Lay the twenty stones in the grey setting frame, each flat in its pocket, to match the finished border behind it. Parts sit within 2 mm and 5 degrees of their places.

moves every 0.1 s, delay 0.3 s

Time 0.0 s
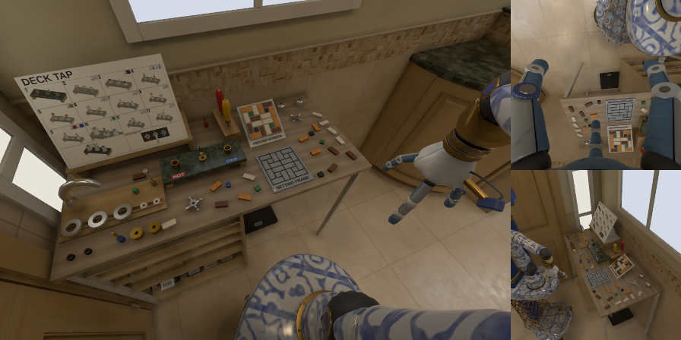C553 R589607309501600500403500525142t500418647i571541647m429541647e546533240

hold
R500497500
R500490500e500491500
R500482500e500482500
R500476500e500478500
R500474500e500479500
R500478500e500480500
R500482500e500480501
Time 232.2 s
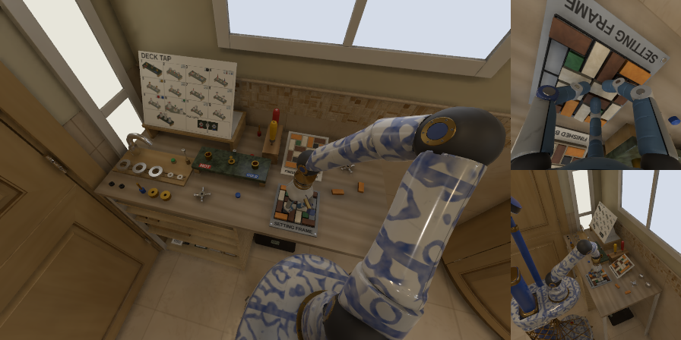C553 R538683343497600501404497526025t500481644i518510645m482510645e572558302

R501502500
R502500500
R504497501t500492503m497502502
R514495504499505500500t500495502i502501500m501499500
R525494507499512500500t500502500i497497499m505497499e515500492
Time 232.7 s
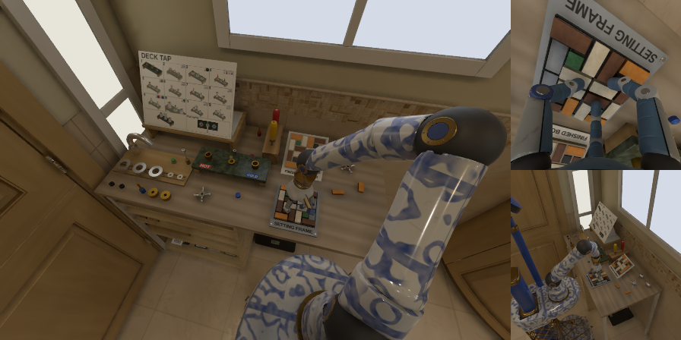C553 R538682343498600501404498526042t500472646i525515647m474515647e572558302

R537496510499520500500t500508498i495496498
R545498513499527500500t500508498m504497499
R550499515499530499500
R550499515500530499500i499499500
R549500514500531499500t500501500
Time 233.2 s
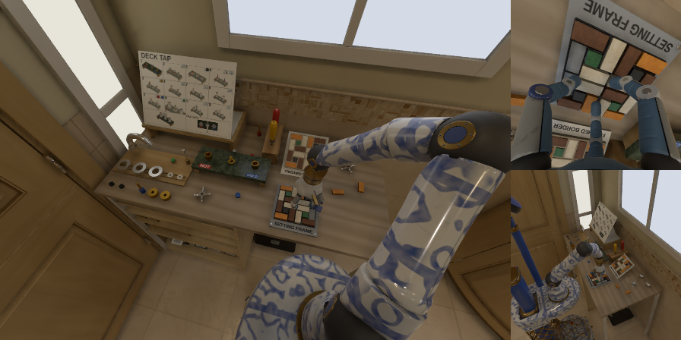C553 R548680346497600500409498542045t500468648i526516647m475515647e577558299

R550500514499531499500t500501500
R550500515499531499500
R551500515500531498500
R550500515500531498500e512512502
R549500514499531499500e513515504
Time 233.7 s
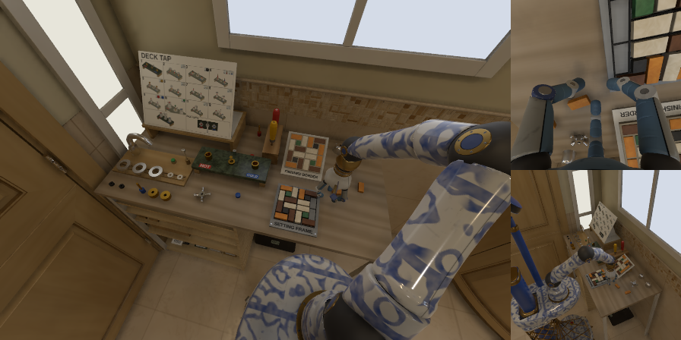C553 R575680353498600499446499584038t500473647i523514647m477513647e585561296

R545501513500531499500e510514505
R539501511500530498500e506512507
R529502508500526498500
R519502506500520499500
R510501503500511499500
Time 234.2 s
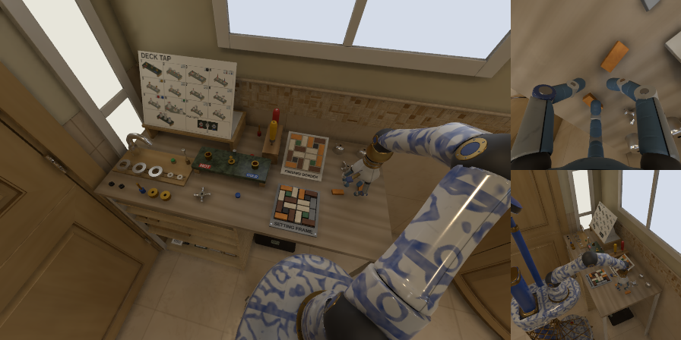C553 R601680361499600499501501600038t500473647i523514647m477513647e591568298

hold
R500500500
hold
R500501500t500502500i499499500m502499500
R500505500501500500500t500506500i496497500m505497500
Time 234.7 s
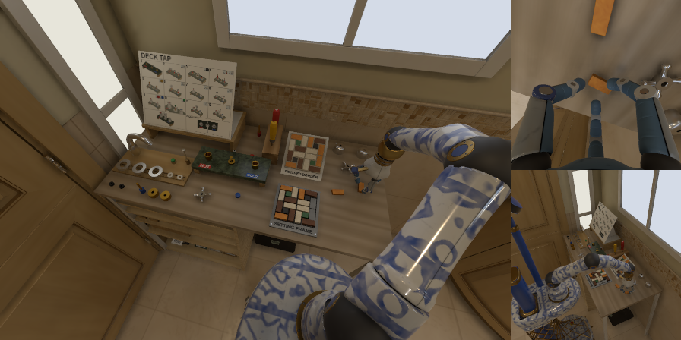C553 R611681363500600499531501595038t500473647i523514647m477513647e592571301

R500510500502500500500
R500512500t500506500i496497500m505497500
R500510499t500506500i495497500m505497500
R500506500t500506500m505497500
Rt500503500i495498500m505497500
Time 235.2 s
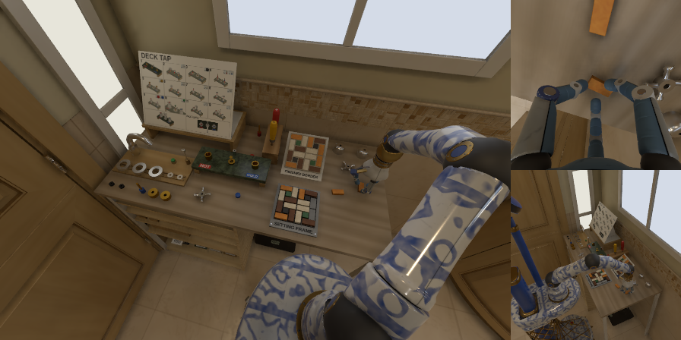C553 R611684363500600500531500595027t500479647i519511647m481511647e593572301

Rt500499500i500500499m505497500
Rt500503498i497498498m503498498
Rt500507497i493496496m507497496
Rt500508497i492496497
hold
Rm506497497
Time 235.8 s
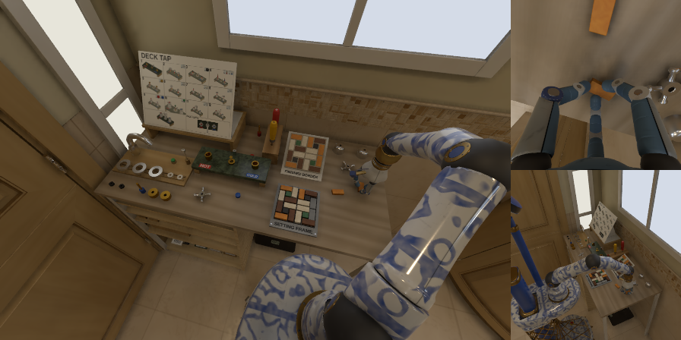C553 R611686363500600500531499595019t500483647i517509646m486507647e593573302

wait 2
R500498500
R499493500
R493485497500499500500
R485479494
R473481491500499500500
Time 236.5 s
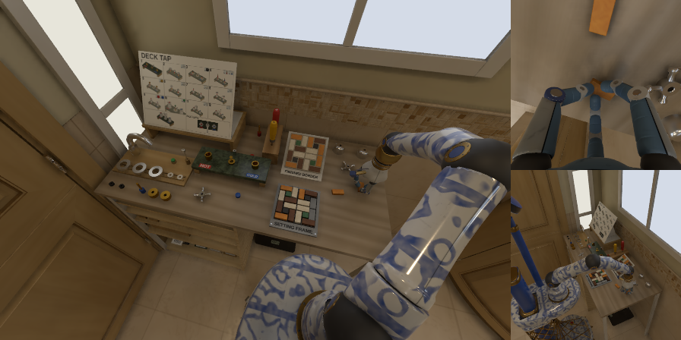C553 R611685363500600500531500595013t500488645i515508646m487506646e593573301

R462487487500499500500
R456493485500498500500
R455497484
R454500484
R454500484500499500500e482487496
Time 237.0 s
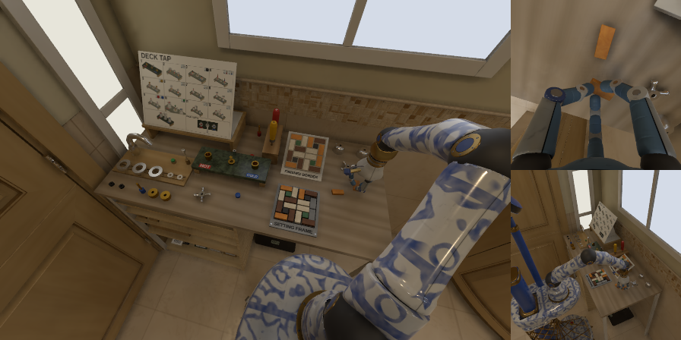C553 R600677360501600501529499596013t500488645i515507646m487506646e587563297

R455500484500498500500e482488497
R455500484500498501500
R458502485499498501500
R463503487
R473504490500499500500
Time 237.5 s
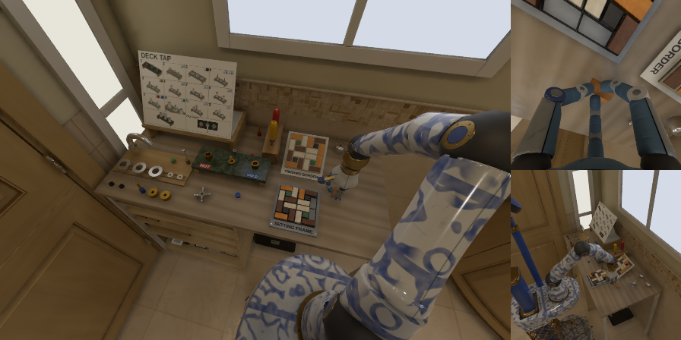C553 R573677351501600502526498597013t500488645i515507646m487506646e573553295

R483506494
R492505497500499501500
R497502499
hold
hold
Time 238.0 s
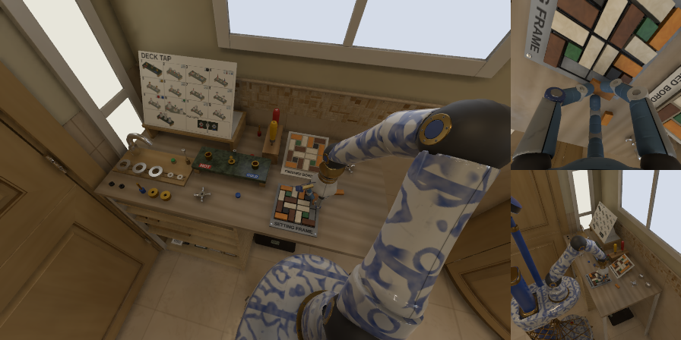C553 R558679346501600502524498597013t500488645i515507646m487506646e567551296

R501503499499500500500
R502506498498500500500
R501507499
R500507500
R500507500
